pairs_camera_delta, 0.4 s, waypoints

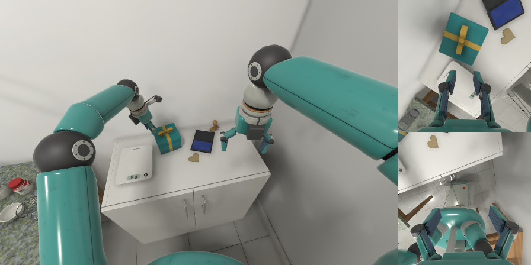R 125 48 443, 0 70 71, 100 5 -5, 96. L -225 -18 723, 8 54 84, 72 56 -42, 38. Camera 700, 0 -70 -71

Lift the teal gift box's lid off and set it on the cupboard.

L: position x=+24 y=-13 z=+67 rotation rx=+5.0 ry=+8.9 rz=+8.5
